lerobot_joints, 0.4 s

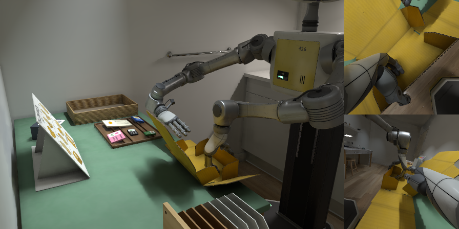R joints 41 54 -46 84 130 -67 -59, 566 -208 865, -31 42 -85, 22 90 37, 39, tips 31 105 101, 28 155 105, 4 166 110, -19 156 105. L joints 67 36 -87 109 62 -74 75, 524 36 833, -49 13 -86, -83 22 50, 64, tips 11 -4 133, 24 -82 135, 6 -85 134, -12 -85 132. Torso joints 754. Base. Camera 1198 840 1396, -46 -83 -33, -88 48 0
{"right_j1.pos": 41.3, "right_j2.pos": 54.0, "right_j3.pos": -46.4, "right_j4.pos": 83.7, "right_j5.pos": 129.7, "right_j6.pos": -67.4, "right_j7.pos": -59.2, "right_grip.pos": 38, "right_thumb_x.pos": 30.5, "right_thumb_y.pos": 105.0, "right_thumb_z.pos": 100.7, "right_index_x.pos": 28.5, "right_index_y.pos": 154.5, "right_index_z.pos": 105.0, "right_middle_x.pos": 4.3, "right_middle_y.pos": 165.9, "right_middle_z.pos": 110.0, "right_ring_x.pos": -19.1, "right_ring_y.pos": 156.4, "right_ring_z.pos": 105.3, "left_j1.pos": 67.5, "left_j2.pos": 36.1, "left_j3.pos": -86.5, "left_j4.pos": 109.0, "left_j5.pos": 62.0, "left_j6.pos": -74.3, "left_j7.pos": 75.5, "left_grip.pos": 62, "left_thumb_x.pos": 10.9, "left_thumb_y.pos": -3.6, "left_thumb_z.pos": 133.3, "left_index_x.pos": 24.1, "left_index_y.pos": -82.2, "left_index_z.pos": 134.9, "left_middle_x.pos": 6.2, "left_middle_y.pos": -85.2, "left_middle_z.pos": 134.1, "left_ring_x.pos": -11.5, "left_ring_y.pos": -85.1, "left_ring_z.pos": 131.6, "t1.pos": 753.9, "forward.pos": 0.0, "left.pos": 0.0, "turn_left.pos": 0.0}

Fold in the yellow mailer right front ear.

{"right_j1.pos": 40.1, "right_j2.pos": 51.4, "right_j3.pos": -48.2, "right_j4.pos": 80.8, "right_j5.pos": 128.7, "right_j6.pos": -66.2, "right_j7.pos": -62.5, "right_grip.pos": 38, "right_thumb_x.pos": 30.3, "right_thumb_y.pos": 105.1, "right_thumb_z.pos": 100.8, "right_index_x.pos": 28.5, "right_index_y.pos": 154.5, "right_index_z.pos": 105.1, "right_middle_x.pos": 4.3, "right_middle_y.pos": 165.8, "right_middle_z.pos": 110.1, "right_ring_x.pos": -19.6, "right_ring_y.pos": 156.6, "right_ring_z.pos": 104.7, "left_j1.pos": 67.1, "left_j2.pos": 35.7, "left_j3.pos": -86.8, "left_j4.pos": 107.8, "left_j5.pos": 62.7, "left_j6.pos": -73.8, "left_j7.pos": 74.4, "left_grip.pos": 63, "left_thumb_x.pos": 11.1, "left_thumb_y.pos": -7.7, "left_thumb_z.pos": 133.5, "left_index_x.pos": 24.3, "left_index_y.pos": -87.3, "left_index_z.pos": 134.9, "left_middle_x.pos": 6.6, "left_middle_y.pos": -90.4, "left_middle_z.pos": 135.2, "left_ring_x.pos": -11.5, "left_ring_y.pos": -84.9, "left_ring_z.pos": 131.5, "t1.pos": 754.0, "forward.pos": 0.0, "left.pos": -0.1, "turn_left.pos": 0.0}
